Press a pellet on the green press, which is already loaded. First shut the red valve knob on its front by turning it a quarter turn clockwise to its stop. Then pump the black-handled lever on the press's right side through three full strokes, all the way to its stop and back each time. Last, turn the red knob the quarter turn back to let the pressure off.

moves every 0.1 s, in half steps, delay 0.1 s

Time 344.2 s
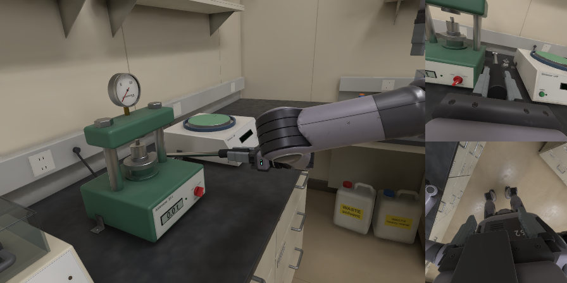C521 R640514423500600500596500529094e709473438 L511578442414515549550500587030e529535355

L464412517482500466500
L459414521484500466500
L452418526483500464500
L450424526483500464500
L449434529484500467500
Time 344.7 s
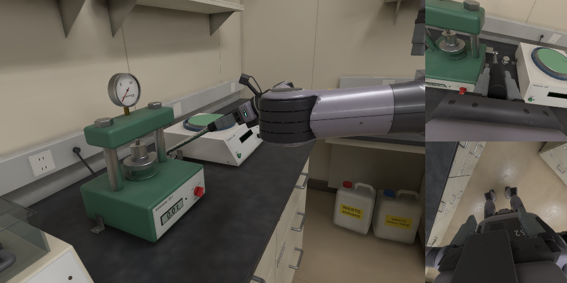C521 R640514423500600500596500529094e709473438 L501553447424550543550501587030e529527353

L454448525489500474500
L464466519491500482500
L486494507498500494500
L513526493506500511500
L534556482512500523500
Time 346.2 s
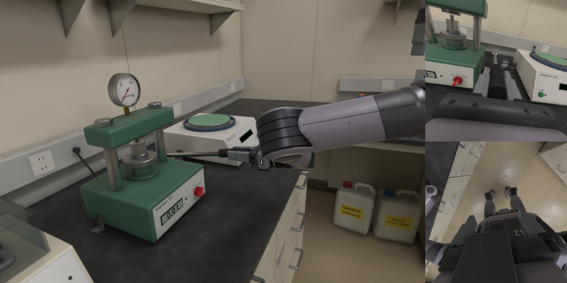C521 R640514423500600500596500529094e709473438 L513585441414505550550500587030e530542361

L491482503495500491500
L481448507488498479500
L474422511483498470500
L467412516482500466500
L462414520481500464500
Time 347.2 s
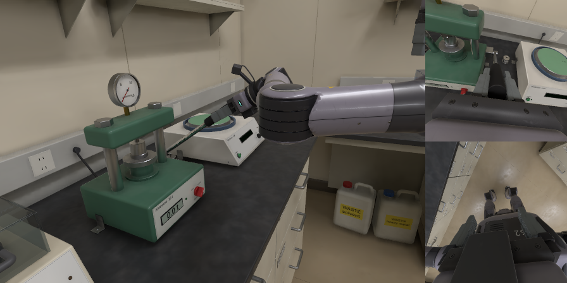C521 R640514423500600500596500529094e709473438 L499549448427555541550501587029e529526355

L464470519491500482500
L477486512496500489527e502486518
L486498509
hold
hold
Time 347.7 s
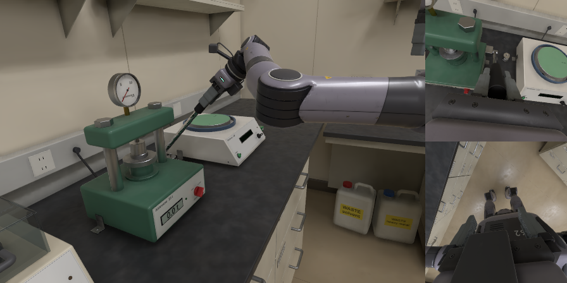C521 R640514423500600500596500529094e709473438 L493542451435566537550501587029e529523360

L493506505
hold
L501498497500500500500
hold
hold
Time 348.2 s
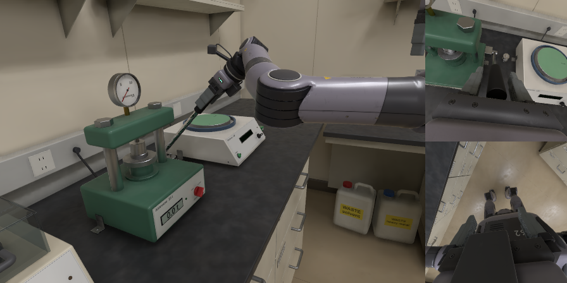C521 R639514423500600500596500529094e709473438 L492543452435566537550500587056e529523360

hold
hold
L522506490
L544514480501500502500
L561524468
L568538459499500503500
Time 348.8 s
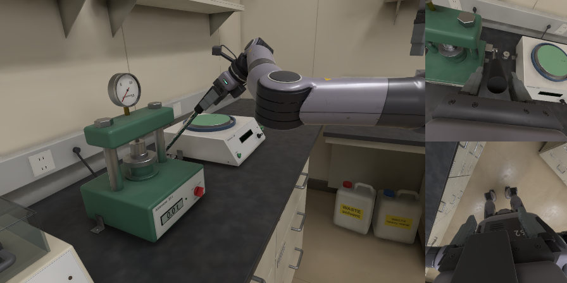C521 R639514423500600500596500529094e709473438 L498545449434565538550500587056e529524356

L572558451492502507500
L565576445484502516480
L548590443475504526500
L526596448470506534500
L506596451467506537500
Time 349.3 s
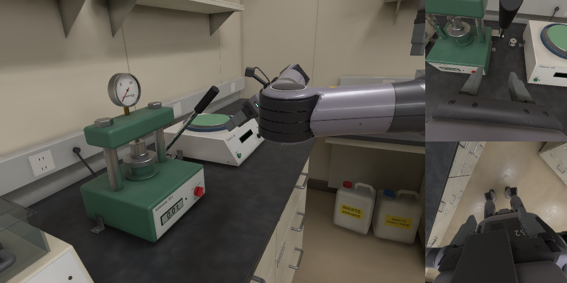C521 R639514423500600500596500529094e709473438 L514563435426559532551519584054e529529349

L492594454465506538500
L475592458465506538500
L461592463465506538500e500522525
L442590468470506534500
L428582477476506528500
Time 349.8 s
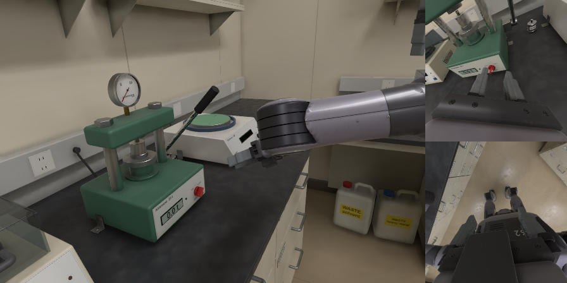C521 R639514423500600500596500529094e709473438 L509589424410537522541560569036e529535354

L424570484484504516500
L428552494493502509500
L441534500
L455520503
L470510504
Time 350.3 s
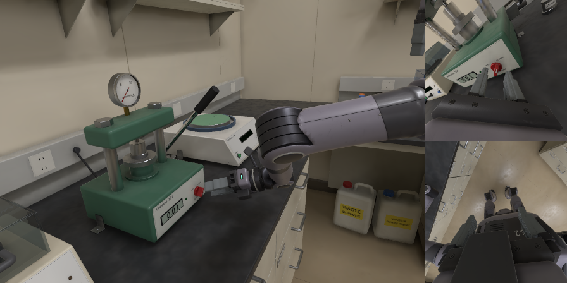C521 R639514423500600500596500529094e709473438 L490604422406528521534571561036e530539357

L484506503
L494502502
L498500501
hold
hold
L500500500500500500464
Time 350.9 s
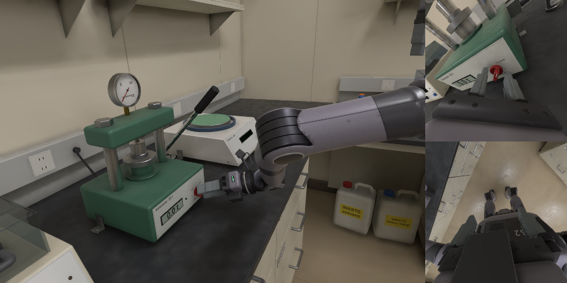C521 R639514423500600500596500529094e709473438 L487605422406528521535571561036e530540358

hold
hold
hold
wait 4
L500500500501500497500
L501500502513500493500
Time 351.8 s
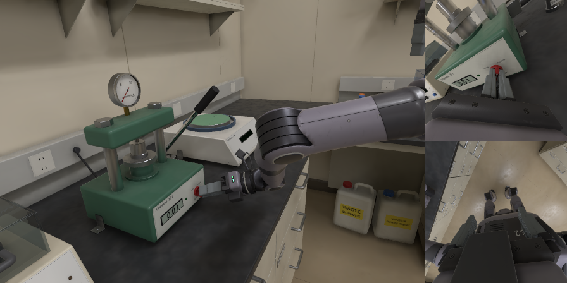C521 R639514423500600500596500529094e709473438 L487605422406529521535570562009e530540357

L500500500524500485500
L500500500537500478500
L500500500546500473500
L501500502551500471500
L501500502555500470500
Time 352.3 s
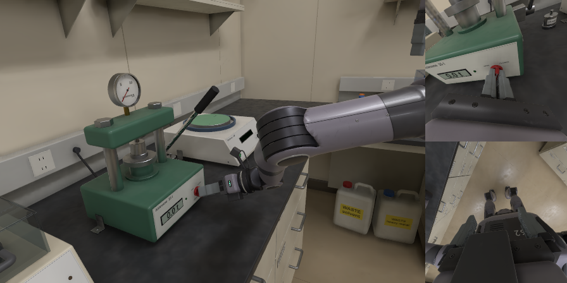C521 R639514423500600500596500529094e709473438 L487605422413537533546536581009e529537349

L501500502556502467500
L501500502556502467500
L501500502555502470500
L499498503555502470500
L499498503557502469500
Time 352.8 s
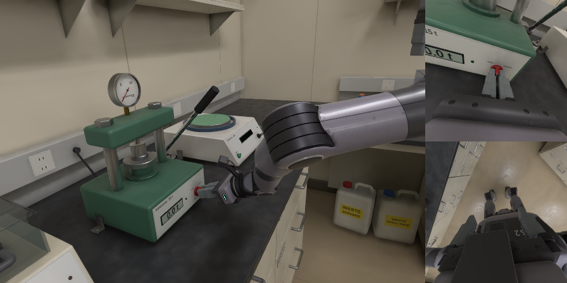C521 R639514423500600500596500529094e709473438 L487605422425539554548476584009e530533339

L498498501557502469500
L498498501551502471500
L498498501544502476500
L496498501534502482500
L496498501522502486500
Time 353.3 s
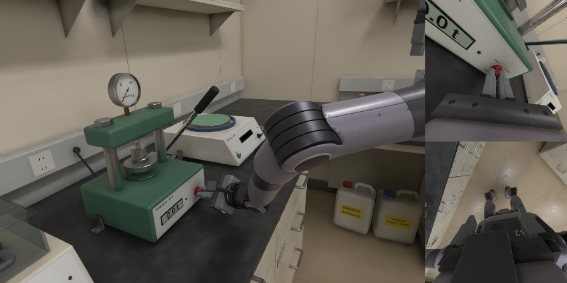C521 R639514423500600500596500529094e709473438 L488605422434529569537432564009e531533337

L496496501512502492500
L496496501507502495527
L496496501509500495500
hold
hold
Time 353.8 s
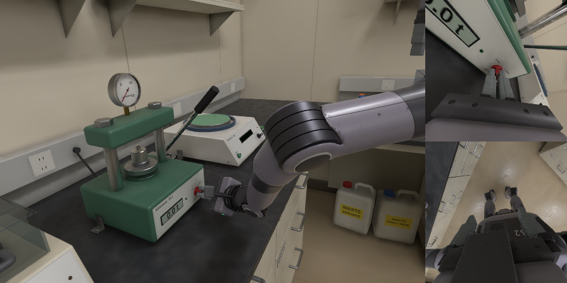C521 R639514423500600500596500529094e709473438 L487605422435527571534427559036e531533337

hold
hold
hold
hold
L511496488
L525488474
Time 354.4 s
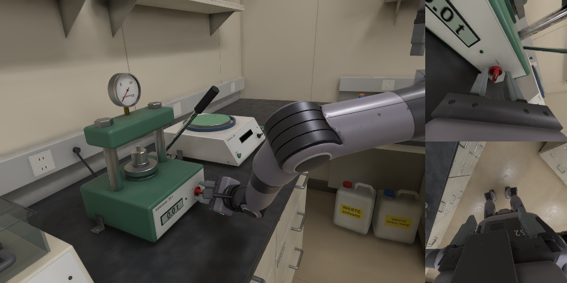C521 R639514423500600500596500529094e709473438 L488604421436527572533426558036e531532336

L540476464
L549462457498500501540
L556450455500500500540
L559440458500500500540e529462432
L556438465500500500540e532462435
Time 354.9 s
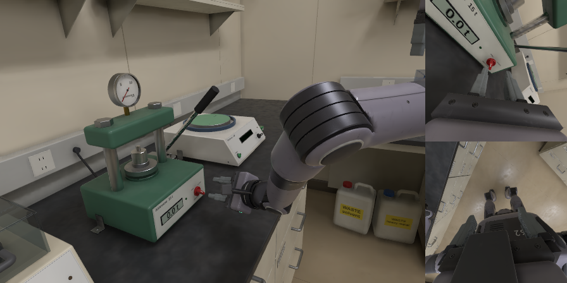C521 R639514423500600500596500529094e709473438 L501593410435528571533426559038e535523323

L548442473500502500540
L534458482500502500525
L522468490
L511484496
hold
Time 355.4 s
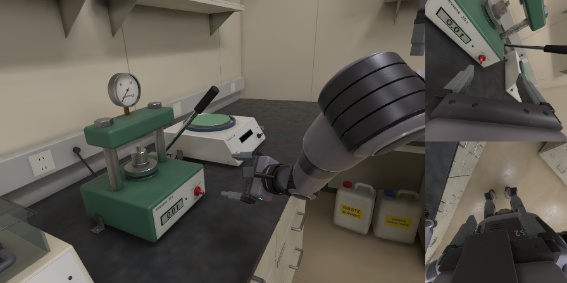C521 R639514423500600500596500529094e709473438 L509582405436528572534426559094e541516313

L500500500
hold
hold
hold
hold
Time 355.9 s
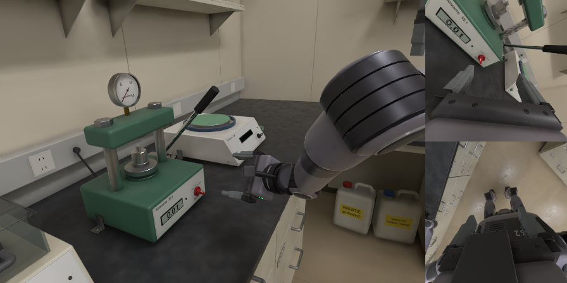C521 R639514423500600500596500529094e709473438 L509582405436528572534426559094e541516313

hold
hold
hold
hold
hold
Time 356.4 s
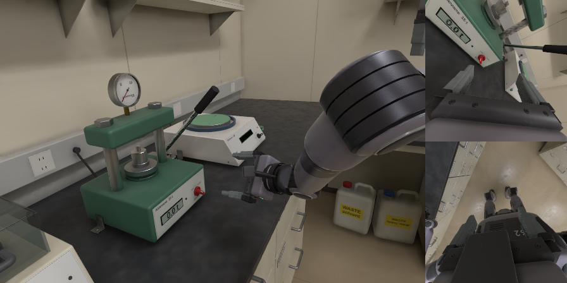C521 R639514423500600500596500529094e709473438 L509582405436528572534426559094e541516313

done
